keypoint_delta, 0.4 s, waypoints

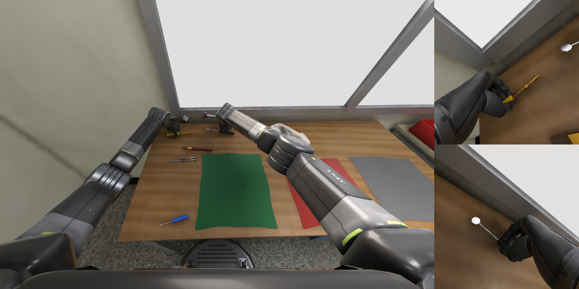R 33 572 600, 0 100 0, 9 0 100, 9, tips 16 33 124, 21 57 126, 4 56 125, -13 53 122, -27 52 109. L -228 579 588, 0 100 0, 2 0 -100, 9, tips 16 -33 124, 21 -57 126, 4 -56 125, -13 -53 122, -27 -53 109. Base. Head 0 49. Camera 1444, 0 76 65, 100 0 0

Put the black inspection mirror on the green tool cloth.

R507459463501500509499500492t500518493i499489496m500495498r500497499l500500500 L503462493498500508499500490t500483494i499510496m500503498r500503499l499499500 B500500500
